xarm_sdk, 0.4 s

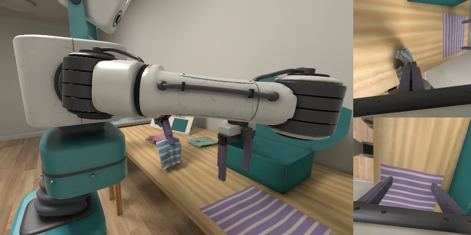R 464 -189 107, 0 0 -100, 100 3 0, 110. L 408 135 122, 2 -53 -85, 2 -85 53, 3. Base. Camera 3 -558 405, 52 83 -20, 85 -53 0
right.set_servo_cartesian([464.2, -189.1, 107.0, 180.0, -0.2, 91.6])
right.set_gripper_position(731)
left.set_servo_cartesian([407.6, 134.6, 122.3, 147.8, -0.3, 1.4])
left.set_gripper_position(18)
base.move(0.0, 0.0, 0.0)

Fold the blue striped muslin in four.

left.set_servo_cartesian([405.9, 174.9, 98.9, 140.7, 0.1, 1.4])
left.set_gripper_position(0)
base.move(-0.1, 0.0, 0.0)
